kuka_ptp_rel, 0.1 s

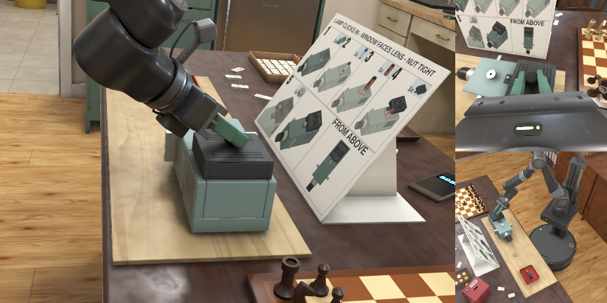R joints 60 40 93 84 37 65, 443 -410 147, 79 -17 -58, -21 -98 0, 25. Torso joints 422. Base. Camera -54 -907 443, 64 65 -42, 74 -66 12

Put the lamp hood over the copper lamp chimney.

GRIP(39.8)
